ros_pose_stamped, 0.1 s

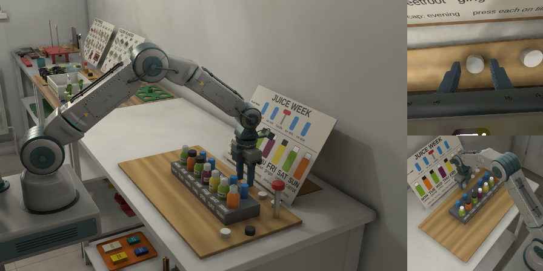R 651 -137 876, 0 -1 -100, 1 -100 1, 47. Base. Camera -107 -1207 1576, 45 80 -38, 87 -49 1
pose: {position: {x: 0.6514, y: -0.1365, z: 0.8764}, orientation: {x: 1.000, y: 0.004, z: 0.001, w: 0.003}}
gripper: {position: 0.0469}
base: {forward: 0.0000, left: 0.0000, turn_left: 0.000}

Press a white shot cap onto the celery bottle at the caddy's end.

pose: {position: {x: 0.6519, y: -0.1369, z: 0.8676}, orientation: {x: 1.000, y: 0.004, z: 0.002, w: 0.003}}
